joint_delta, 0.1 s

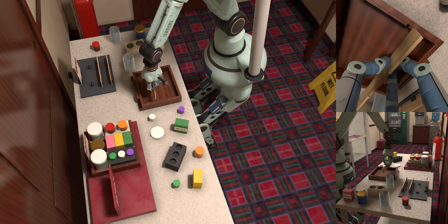R joints -21 20 120 -13 33 30, 371 133 83, 1 -7 -100, 100 4 1, 0, tips 0 -11 146, 5 4 145, -6 3 146. Torso joints 255. Base. Camera 502 1058 1260, -12 -54 -83, -97 23 0

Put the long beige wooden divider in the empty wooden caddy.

R501510498501495494503t500513493i486490489m517490488 B500500500
